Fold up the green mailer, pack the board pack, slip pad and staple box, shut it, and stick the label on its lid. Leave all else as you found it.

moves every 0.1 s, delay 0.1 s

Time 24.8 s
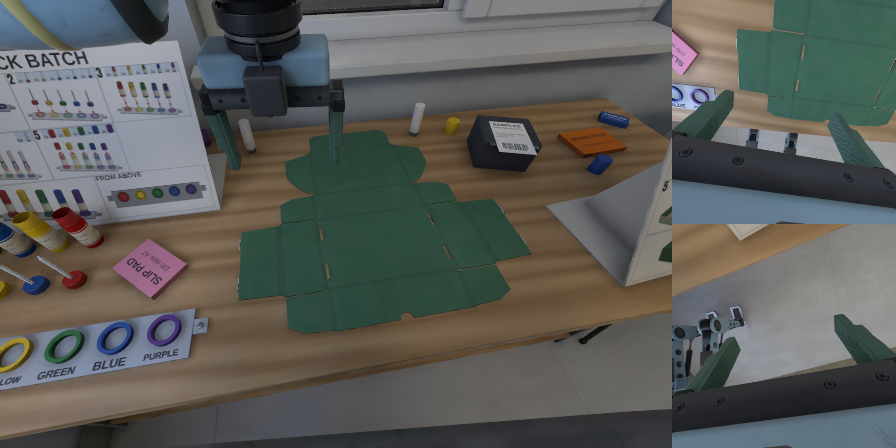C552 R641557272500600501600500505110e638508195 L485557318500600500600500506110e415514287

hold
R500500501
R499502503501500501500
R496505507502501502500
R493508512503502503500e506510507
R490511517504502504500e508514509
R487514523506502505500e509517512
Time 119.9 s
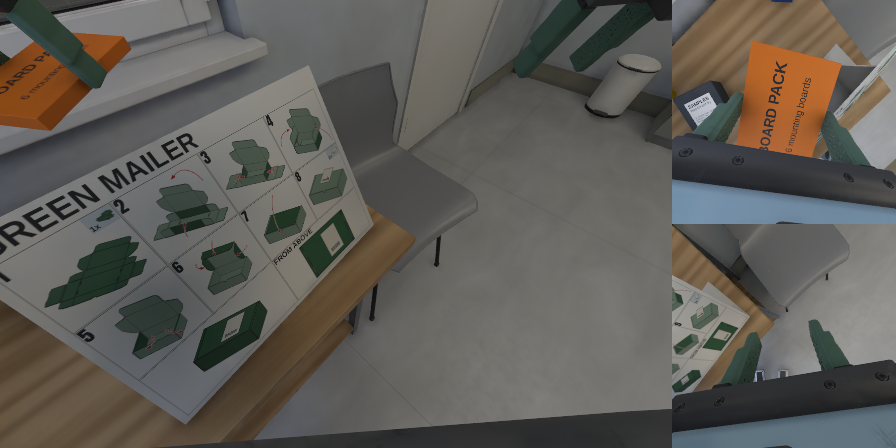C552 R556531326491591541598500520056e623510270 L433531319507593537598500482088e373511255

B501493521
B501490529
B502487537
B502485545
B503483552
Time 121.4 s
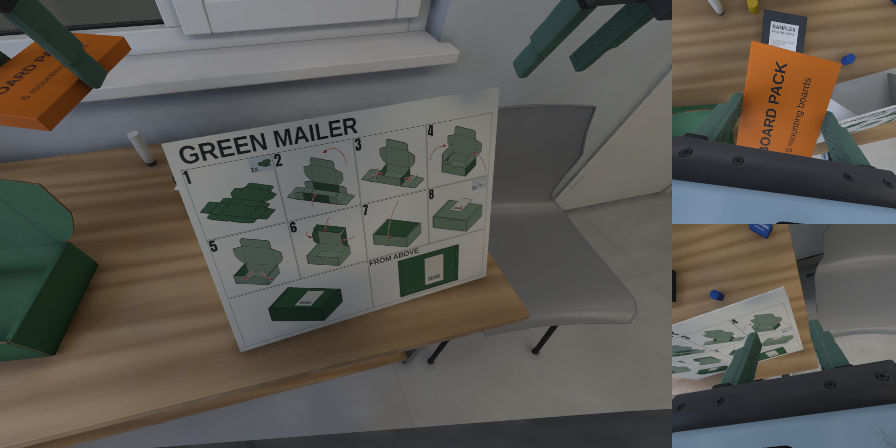C552 R556531326491591541598500520056e622510274 L433531319507593537598500482088e373511251

B504473581
B504474578
B504476574
B504477570
B504478565
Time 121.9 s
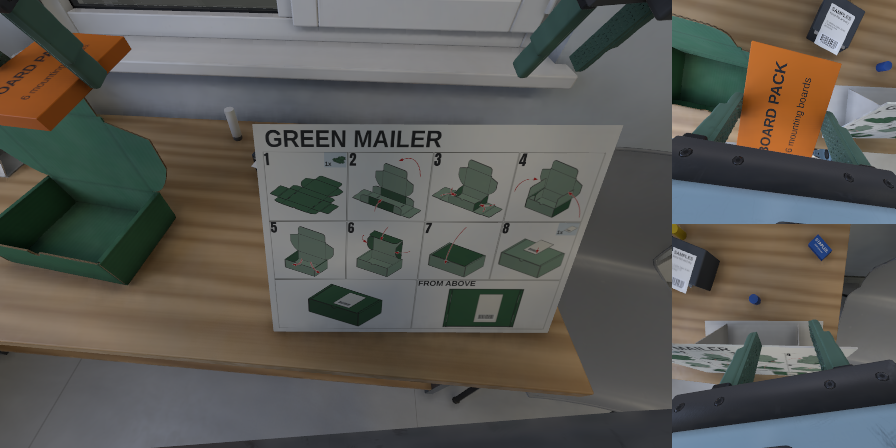C552 R556531326492591541598500520056e622510274 L433531319507593537598500482088e373511252

B503480559
B502482553
B502485546
B502487538
B501490530
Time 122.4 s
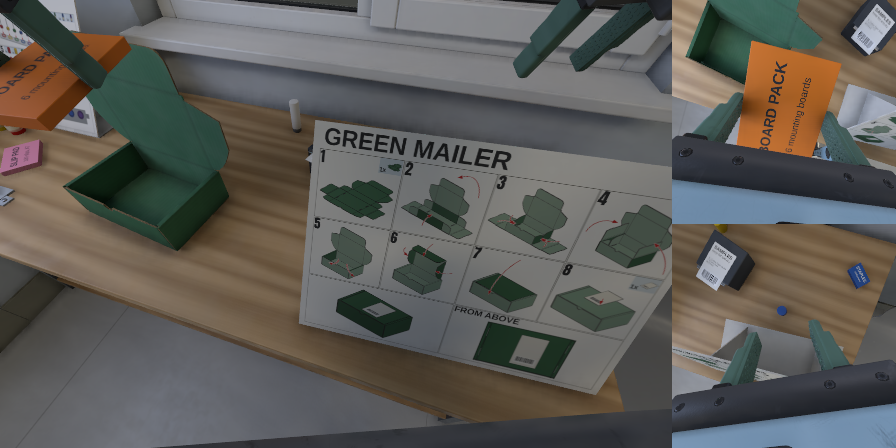C552 R556531326492591541598500520056e623510270 L433531319507593537598500482088e373511255

B501493522
B501496513
hold
hold
hold
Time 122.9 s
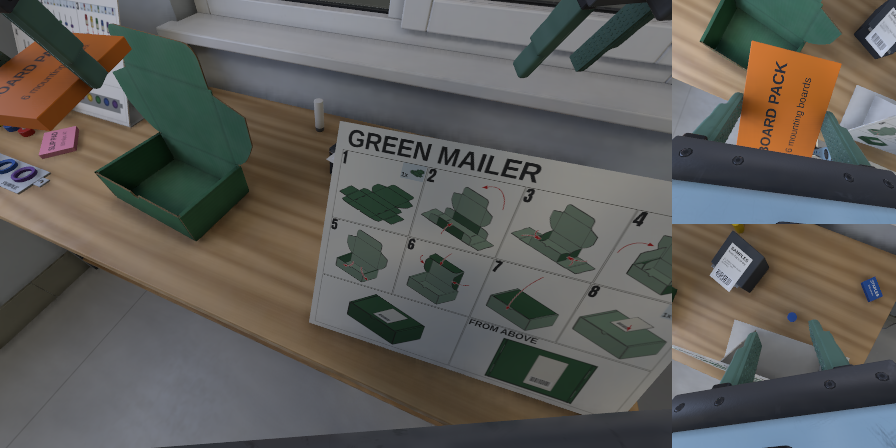C552 R556531326492591541598500520056e623510270 L433531319507593537598500482088e373511255

hold
hold
R502500501
R510501505499499500500
R520503509499498499500
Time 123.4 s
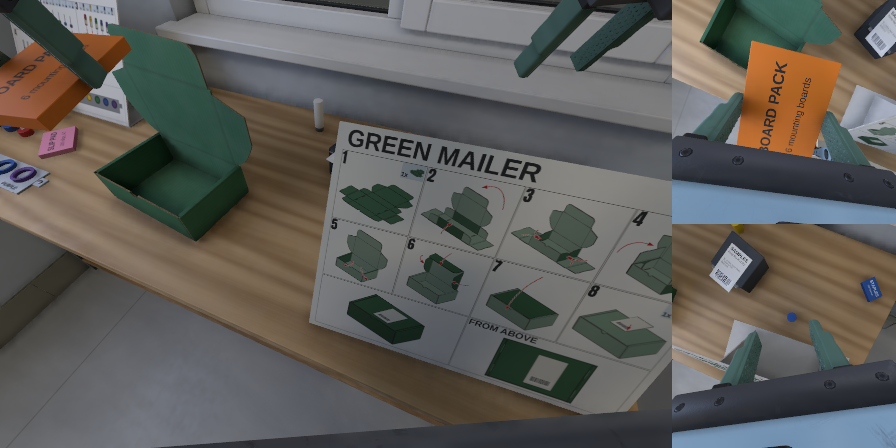C552 R557531327491591541598500520056e623510270 L433531319507593537598500482088e373511255

R533505515498497499500
R543507520497497499500
R548508522497496499500
R548507522498496499500e510509491
R547507522498496499500e507506493
